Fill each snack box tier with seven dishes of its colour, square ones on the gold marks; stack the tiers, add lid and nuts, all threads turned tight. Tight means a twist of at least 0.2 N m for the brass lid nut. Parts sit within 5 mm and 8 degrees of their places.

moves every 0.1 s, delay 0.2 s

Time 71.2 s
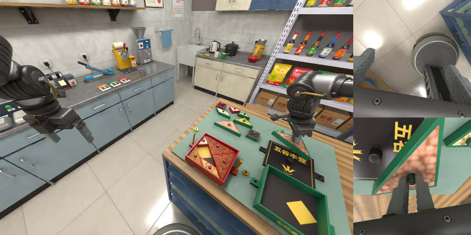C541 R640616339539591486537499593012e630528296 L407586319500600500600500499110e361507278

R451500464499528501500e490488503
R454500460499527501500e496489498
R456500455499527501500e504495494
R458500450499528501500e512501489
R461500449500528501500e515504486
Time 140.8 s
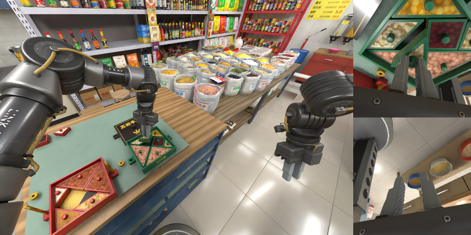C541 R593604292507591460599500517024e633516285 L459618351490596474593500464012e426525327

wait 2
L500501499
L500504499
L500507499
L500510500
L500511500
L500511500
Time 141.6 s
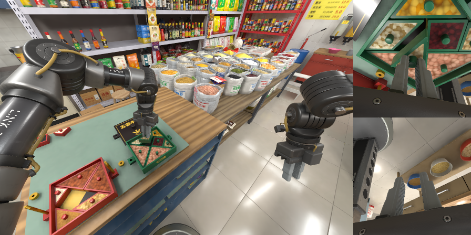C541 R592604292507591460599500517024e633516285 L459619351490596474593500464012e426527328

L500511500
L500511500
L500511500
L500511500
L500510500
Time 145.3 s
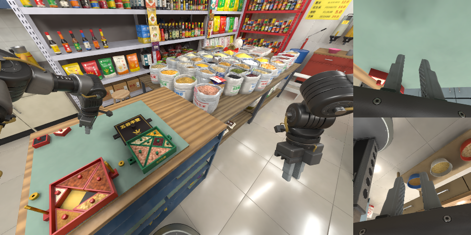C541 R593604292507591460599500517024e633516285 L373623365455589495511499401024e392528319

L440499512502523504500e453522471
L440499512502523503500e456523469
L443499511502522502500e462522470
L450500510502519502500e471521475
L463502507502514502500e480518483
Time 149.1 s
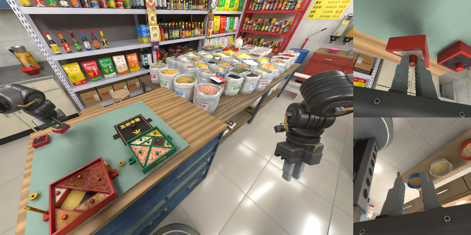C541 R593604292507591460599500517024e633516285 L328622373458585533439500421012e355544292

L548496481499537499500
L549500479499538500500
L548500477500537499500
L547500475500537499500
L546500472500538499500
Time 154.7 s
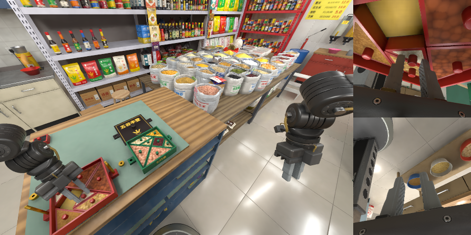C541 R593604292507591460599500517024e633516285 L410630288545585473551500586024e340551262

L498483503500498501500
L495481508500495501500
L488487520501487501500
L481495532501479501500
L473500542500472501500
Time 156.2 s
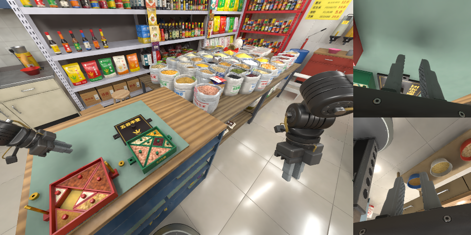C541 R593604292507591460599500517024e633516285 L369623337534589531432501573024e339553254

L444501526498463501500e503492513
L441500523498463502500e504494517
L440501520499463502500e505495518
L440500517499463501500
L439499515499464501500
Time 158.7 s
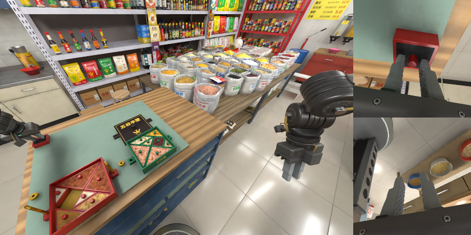C541 R593604292507591460599500517024e633516285 L306631359479591535414500449024e348552282

L500500500
hold
hold
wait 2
L501493500500499500500
L505485500500497500500
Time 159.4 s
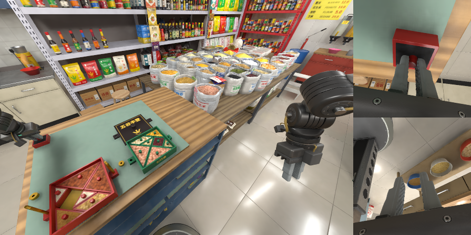C541 R593604292507591460599500517024e633516285 L306632359479591535414500449013e348552282

L515474499500492500500
L528467498500486500500
L544469497500477500500e501480498
L555477495499471500500e506484508
L559487493499468500500e512486520
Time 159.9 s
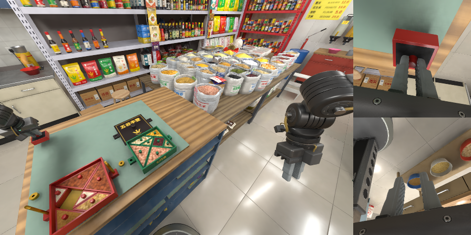C541 R593604292507591460599500517024e633516285 L312622359475591533421500439013e347548279

L560496491499467499500e519480529
L559500487499466499500e525475534
L557500483499465500500e529474535
L554500477499465500500e531472532
L551500473499466499500e531472527
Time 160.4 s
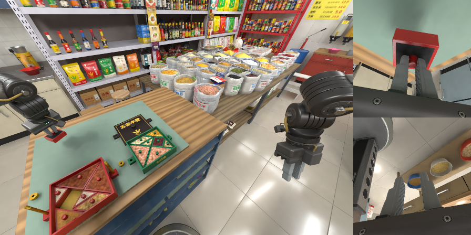C541 R593604292507591460599500517024e633516285 L342616354462591514466501406013e354538288

L547500467499466499500e529473521
L544500462499465500500e524478515
L541500457499465500500e516484509
L538500454499466499500e510485502
L535500449499465499500e502487495
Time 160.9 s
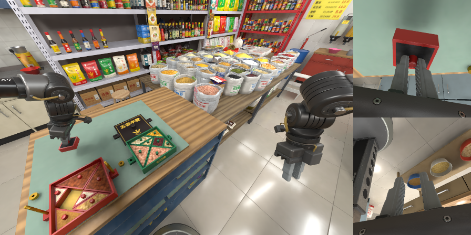C541 R592604292507591460599500517024e633516285 L366616341460591492522501402013e368524301

L532500445499465499500e492496489
L530500441499465499500e483502483
L528500440499466499500
L525500441499468499500
L522501446499471499500
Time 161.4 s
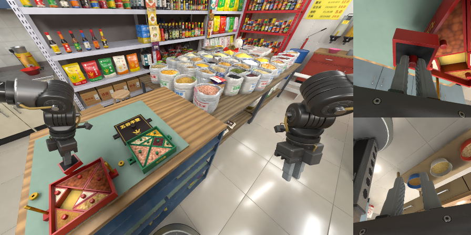C541 R592604292507591460599500517024e633516285 L386616312475592469579501439013e367520297

L516504461499479499500
L511506475498486499500
L506504488
L502501496499498500500
L500500499500499500500
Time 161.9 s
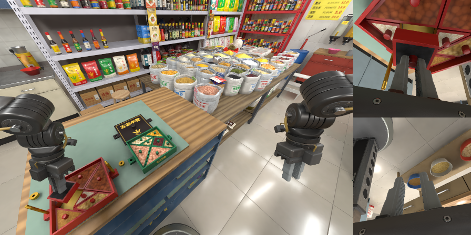C541 R593604292507591460599500517024e633516286 L396617289491592461598500479013e356525287

hold
hold
hold
hold
L501501500
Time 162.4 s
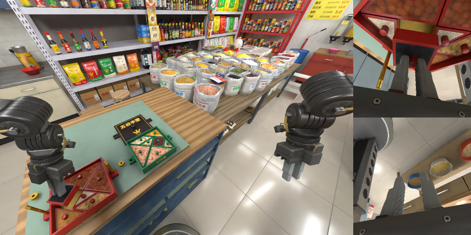C541 R593604292507591460599500517024e633516285 L396618287492591460598500481013e355526286

L501504499
L500507499
L499510499e502502504
L499511499e502502504
L499510499e499506502
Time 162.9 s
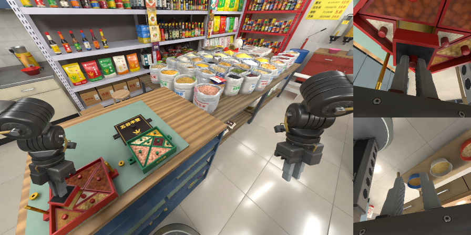C541 R593604292507591460599500517024e633516285 L396619287492591460598500481013e356527287

L499510499
L499511499
L500511499
L500511500
L500509501
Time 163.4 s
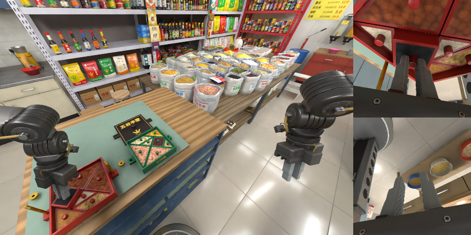C541 R593604292507591460599500517024e633516285 L395625286492591460598500481013e356530288

L500507500
L501505500
L500503500
L500501500
hold
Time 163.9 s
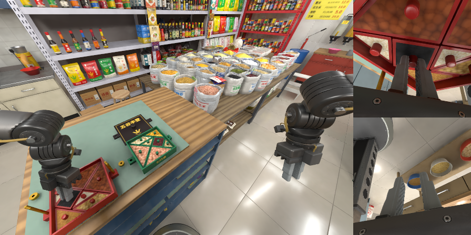C541 R593604292507591460599500517024e633516285 L395630286492591460598500481013e356533290

hold
L500500500500500500512
hold
hold
hold
hold
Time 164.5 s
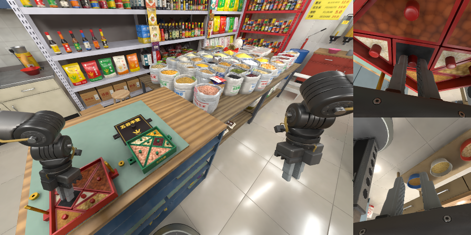C541 R593604292507591460599500517024e633516285 L395630287492591460598500481017e356533290

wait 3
R495500503500497500500 L500496500501500500500
R488500508501493500500 L500491500
R477500516502487500500 L501485501501501500500
R466500523502481501522 L502481503502502500522
R458500529503476502500 L505476505503502499500
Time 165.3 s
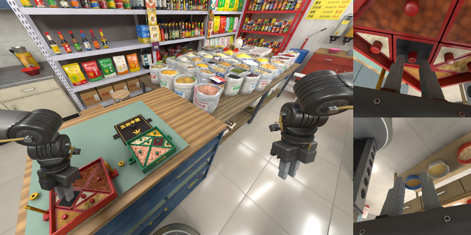C541 R589604295510592461597500524024e630515288 L395628287492592461598500481025e355532289

R454500532504473502500e445487535 L508473508504503499500e503478494
R453500533505473503500e445488530 L512471512505506499500e509474498
R452500533505473504500e448491524 L517470517505508499500
R452501533505472506500e451494519 L524474522506511498500
R452501534504472506500 L529481526506513497500
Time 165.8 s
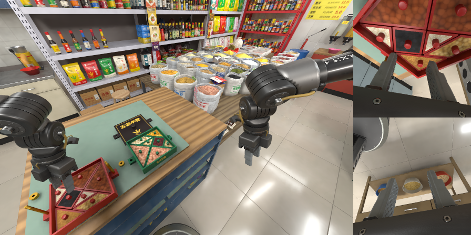C541 R566604311522594475576500565046e605508307 L400614291491595469596500473047e358523286

R451500534504473506500 L531488528506513497500
R451501534504473507500 L531493528506513497500
R450500533503473507500 L531499528506514496500
R451500533503473507500e464500506 L531503528506514496500
R449501533502472508500e464501505 L532507528506514496500
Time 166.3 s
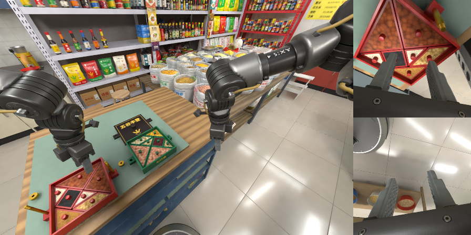C541 R540604329520598492535501594046e580507316 L416606305490598482587500451047e370512295

R450502533501473508500 L532512528506513496500
R450508532500473507500 L530519528506513495500e523510523
R450516533500472507500 L529524527505513495500
R450527532500472506500 L525525522504511496500
R451534532500473505500 L520524518504508496500
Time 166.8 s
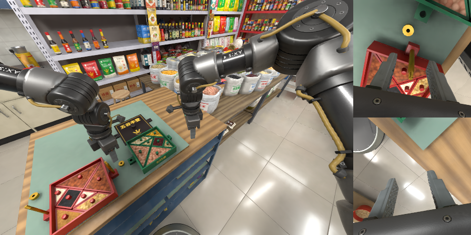C541 R515606344510600500490501599046e560510319 L431612318493600493574500433047e383514308

R454535530499475504500 L515521513503506496500
R460530526499478503500e459540503 L510518509502505497500
R472522518500484503500e472536503 L506513505502503498500
R484514511501490502500e484526502 L503508502
R494506506e491511500 L502503500
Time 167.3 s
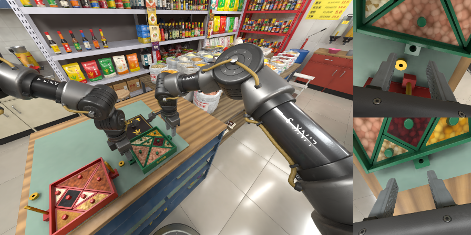C541 R489623361501600499442501582046e536528323 L442624327500600499563499422047e391523316

Re498502500
R501500500500500500500 L500500499
hold
hold
hold
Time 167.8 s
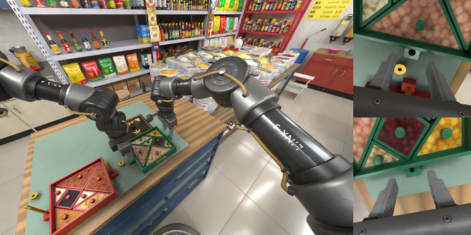C541 R486626363500600500438500578046e531534323 L442626328500600500562500422047e391524318

hold
R500502500 L501502500
R500505500 L500505500
R500509500 L500509500
R501513501 L500513500
R501517500e502517504 L500517500
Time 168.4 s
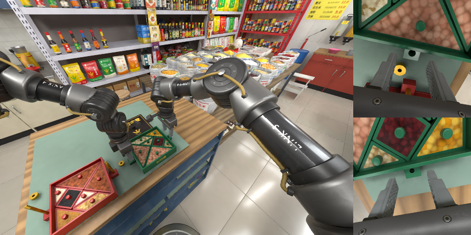C541 R486627363500600500438500578046e530535323 L442627328500600500562500422047e391525318

R501520500 L500520500
R500518500 L500518500
R500515500 L500515499
R500511500 L500510499
R500506500 L500507500e503502502
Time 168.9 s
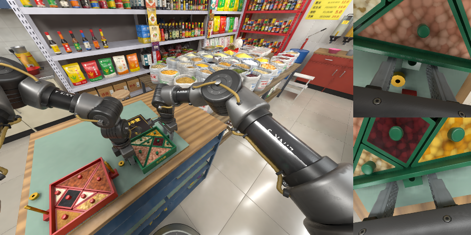C541 R486636363500600500438500578046e530543324 L442636328500600500562500422047e392532320

R500502500 Le503499501
R501501500
hold
R500500500500500500460 L500499499500500500460
R499500499500500500460 L500500500500500500460
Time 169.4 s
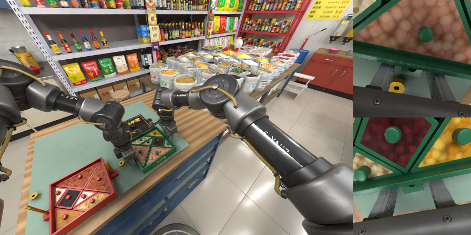C541 R486639363500600500438500578046e530545325 L442639328500600500562500422047e392534321

R500500499500500500460 L500500500500500500460
R500499500500500500461 L501500500500500500466
hold
hold
hold
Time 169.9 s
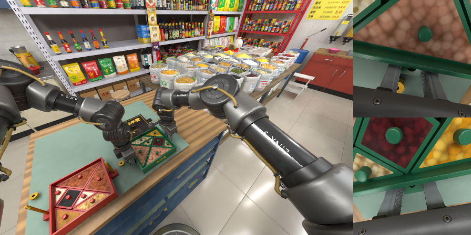C541 R486639363500600500437500578030e530545325 L442639328500600500563500422030e392534321

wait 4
R501499500
hold
hold
R501493500 L500495500
R501487500 L500488500
R502476499500501500500 L499477501500502500500
R503468497500503500500 L498469502500504500500
R505463496500507501500 L497464506500507500500
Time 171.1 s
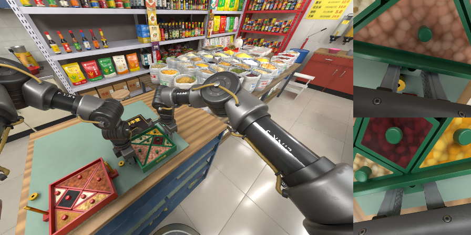C541 R486637363500600500438500578030e530544324 L442637328500600500562500422030e392532320

R508462494500510501500 L496462510500510500500
R509461494500512500500 L496460514500512500500e497472486
R509461494500513500500 L496461516500513500500e498473486
R509463493500513500500 L496464516501513500500e499477488
R508467492500513500500e513475495 L497467515501513499500e500481489
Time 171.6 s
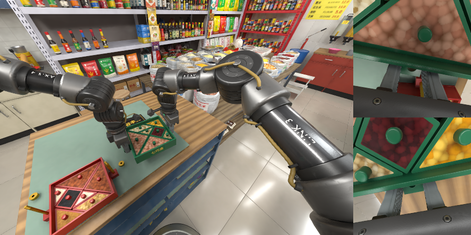C541 R489619361500600500450500586030e536531324 L440619333500600500550500414030e390520315

R507476492500513500500e511478495 L497476516501513499500e502487493
R507485492500514500500e511485497 L498485517500513500500e504493498
R506493492500514500500e511490498 L498493518500514500500e506497502
R506497492500514500500e510492499 L499497518500513500500e507499503
R505499491500513500500e509495500 L500499517500513500500e508500504
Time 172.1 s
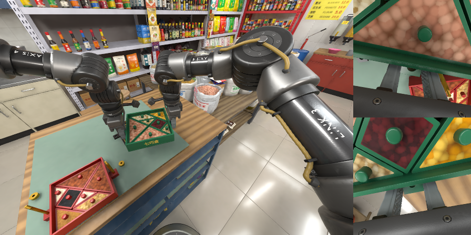C541 R493605357500600500473500596030e543521322 L438605342500600500527500404030e391511311

R504498491500513500500e509498501 L500499517500513500500e509500505
R503498490500513500500e509499501 L501498517501513500500e510500505
R503498491500513501500e508496500 L502498518501513500500
R502499491500513501500e506493498 L503499518500513500500e510505507
R501499491500513500500 L503499517500513500500e508509509
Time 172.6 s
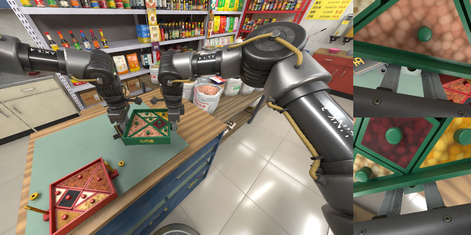C541 R495604352500600500500500600030e547519322 L439604352500600500499500400030e395511313

R500498490500513500500 L503499517500513500500
R500498490500513500500 L504498517500513500500
R500499491500513500500 L506498517501513500500
R500498491500513500500 L507498517501513501500
R498498491500513500500e500496498 L507498516500513501500
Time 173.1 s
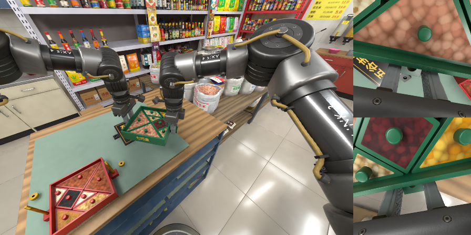C541 R495605348500600500526500597030e549518322 L441605362501600500474500403030e401514317

R497498491500513500500e498492496 L506499516501513500500e514508508
R496498491500513500500e498495497 L507499516501513500500e515509509
R495498492500513500500e499499499 L507499516500513501500
R495498493500513500500 L509498516501513501500
R496498493500513500500 L510498516501513501500
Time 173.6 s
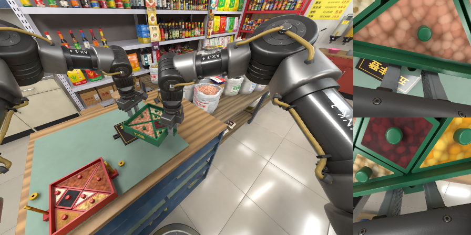C541 R494604343500600500549500587030e549516321 L444604371501600500451500413030e409516321

R495497493500513500500 L511498515501513501500
R494497493500513500500 L510498514501513501500e521507507
R492498493500513500500 L510499514501513501500
R492498494500512500500e494497498 L511499513501513501500
R493498495500511500500e492493495 L511499512501512501500
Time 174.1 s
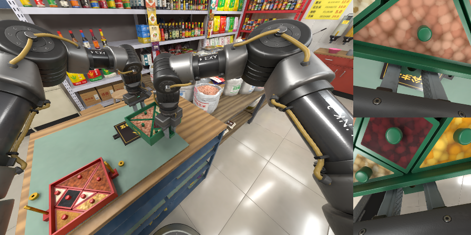C541 R490604340500600500570500572030e547518322 L450604380501600500430500428030e420518324

R494498496500510500500e493494496 L511498511501511501500
R495498497501507500500e496498498 L508498507501508501500e515508504
R497497498501504500500e497499499 L505498505501505501500
R498498498500501500500e499499499
R499498499
